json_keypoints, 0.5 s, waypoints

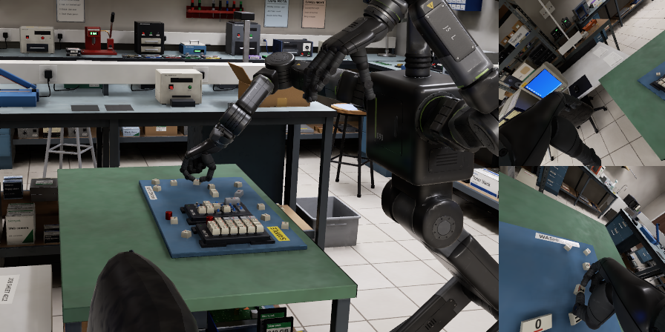R 510 -337 29, 0 0 -100, 82 -57 0, 5, tips 18 32 107, 18 60 108, 6 44 68, -10 41 59, -21 40 54. L 419 442 412, 0 0 -100, -100 0 0, 96, tips 15 12 123, 21 -106 124, 4 -106 125, -13 -107 122, -28 -104 102. Base. Camera 909 1575 589, -27 -93 -25, -96 27 4
{"right": {"points": [509.6, -336.8, 149.3, 499.8, -329.6, 29.3, 520.1, -343.6, 29.3], "thumb": [17.7, 32.3, 106.6], "index": [18.1, 59.9, 108.4], "middle": [6.5, 43.9, 67.6], "ring": [-9.8, 40.5, 59.4], "little": [-20.9, 39.8, 53.8]}, "left": {"points": [419.8, 442.3, 532.3, 361.4, 442.1, 412.5, 477.4, 442.2, 412.2], "thumb": [15.1, 12.0, 123.1], "index": [21.1, -105.7, 124.2], "middle": [4.0, -106.2, 125.3], "ring": [-12.5, -106.9, 121.5], "little": [-28.1, -104.4, 102.2]}, "base": [0.0, 0.0, 0.000]}

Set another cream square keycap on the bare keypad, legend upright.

{"right": {"points": [497.9, -238.3, 166.2, 487.7, -239.3, 46.2, 507.5, -236.4, 46.2], "thumb": [17.7, 37.8, 103.9], "index": [19.3, 53.7, 105.5], "middle": [6.5, 43.9, 63.7], "ring": [-9.8, 41.9, 56.6], "little": [-20.9, 40.3, 51.6]}, "left": {"points": [419.9, 442.2, 532.2, 361.6, 442.3, 412.3, 477.6, 442.5, 412.1]}, "base": [-0.4, 0.6, 0.000]}
